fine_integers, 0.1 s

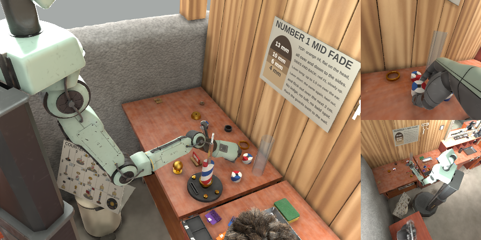R 668 -322 814, 50 -4 -86, 24 -95 18, 26, tips 20 25 149, 20 85 150, 8 54 76, -13 52 68. Base. Camera -323 -575 1836, 68 37 -64, 51 -86 5
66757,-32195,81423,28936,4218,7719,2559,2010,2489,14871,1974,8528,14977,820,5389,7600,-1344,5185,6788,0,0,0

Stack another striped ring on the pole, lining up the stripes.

66510,-31944,83211,28936,4217,7727,1019,2063,3555,14691,2113,7464,14792,822,5402,7604,-1343,5197,6790,9,3,4
